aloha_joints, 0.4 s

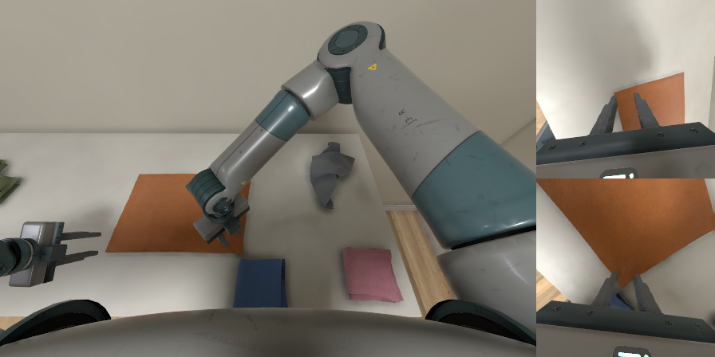R joints 94 -9 -119 117 -101 61 83, 341 112 879, 0 0 -100, 70 -71 0, 40. L joints 75 109 -116 140 39 -43 -41, 314 501 892, 41 -1 -91, 91 -3 41, 40. Torso joints 775. Base. Head 0 55. Camera 125 4 1489, 57 0 -82, 0 -100 0
[1.305, 1.899, -2.023, 2.438, 0.680, -0.748, -0.719, 0.31, 1.644, -0.156, -2.082, 2.036, -1.760, 1.073, 1.445, 0.31, 0.775, 0.000, 0.000, 0.000, 0.000, 0.960]

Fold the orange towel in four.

[1.336, 1.762, -1.749, 2.368, 1.077, -0.999, -0.862, 0.31, 1.730, -0.078, -2.022, 1.985, -1.614, 1.083, 1.081, 0.31, 0.774, 0.000, 0.000, 0.000, 0.000, 0.959]
